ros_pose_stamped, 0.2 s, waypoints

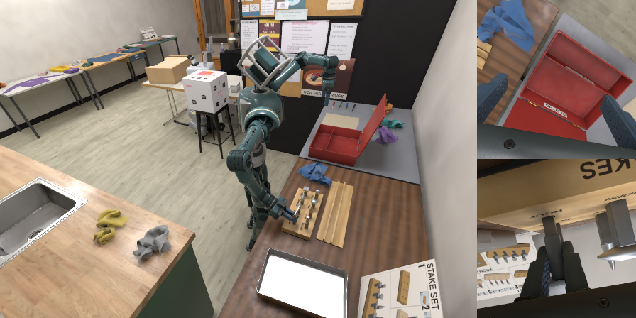R 229 -505 79, 86 -30 -42, 33 94 0, 16. L 402 107 427, 0 0 -100, 0 100 0, 110. Base. Camera 121 -1238 1005, -16 78 -61, 99 14 -7
right_pose: {position: {x: 0.2294, y: -0.5047, z: 0.0786}, orientation: {x: 0.143, y: 0.830, z: -0.091, w: 0.531}}
right_gripper: {position: 0.0157}
left_pose: {position: {x: 0.4024, y: 0.1072, z: 0.4273}, orientation: {x: 0.000, y: 1.000, z: 0.000, w: 0.000}}
left_gripper: {position: 0.1100}
base: {forward: 0.0000, left: 0.0000, turn_left: 0.000}

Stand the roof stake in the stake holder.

right_pose: {position: {x: 0.2294, y: -0.5047, z: 0.0746}, orientation: {x: 0.143, y: 0.830, z: -0.091, w: 0.531}}
right_gripper: {position: 0.0000}
left_pose: {position: {x: 0.4024, y: 0.1072, z: 0.4278}, orientation: {x: 0.000, y: 1.000, z: 0.000, w: 0.000}}
